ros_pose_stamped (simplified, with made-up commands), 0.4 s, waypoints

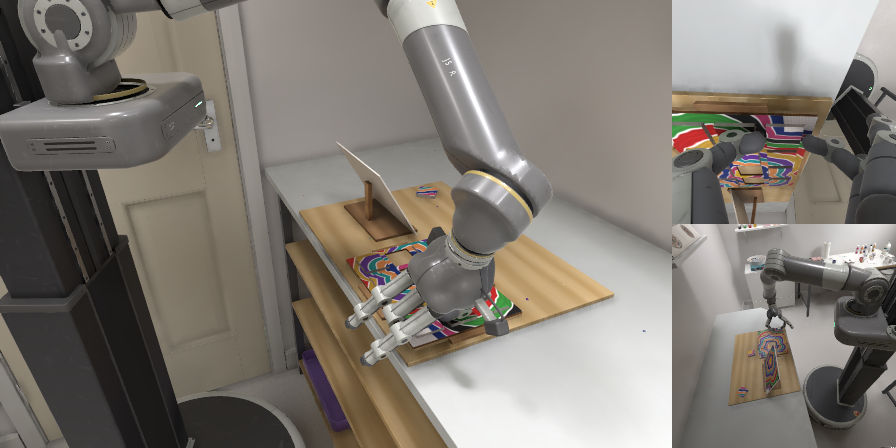R 537 -122 890, -20 32 -93, -90 -42 5, 45, tips 0 -35 158, 30 111 168, 0 33 161, -30 111 167. Base. Camera 444 -673 1369, -6 87 -48, 100 5 -4
pose: {position: {x: 0.5375, y: -0.1219, z: 0.8903}, orientation: {x: -0.825, y: 0.531, z: 0.175, w: 0.080}}
gripper: {position: 0.0447}
thumb: {thumb_x: 0.0000, thumb_y: -0.0352, thumb_z: 0.1578}
index: {index_x: 0.0303, index_y: 0.1112, index_z: 0.1675}
middle: {middle_x: 0.0000, middle_y: 0.0328, middle_z: 0.1605}
ring: {ring_x: -0.0303, ring_y: 0.1111, ring_z: 0.1667}
base: {forward: 0.0000, left: 0.0000, turn_left: 0.000}

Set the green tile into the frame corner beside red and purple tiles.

pose: {position: {x: 0.5694, y: -0.0826, z: 0.9065}, orientation: {x: -0.754, y: 0.637, z: 0.141, w: 0.076}}
gripper: {position: 0.0497}
thumb: {thumb_x: 0.0000, thumb_y: -0.0377, thumb_z: 0.1579}
index: {index_x: 0.0303, index_y: 0.1203, index_z: 0.1613}
middle: {middle_x: 0.0000, middle_y: 0.0349, middle_z: 0.1605}
ring: {ring_x: -0.0303, ring_y: 0.1203, ring_z: 0.1602}
base: {forward: -0.0001, left: 0.0000, turn_left: 0.000}
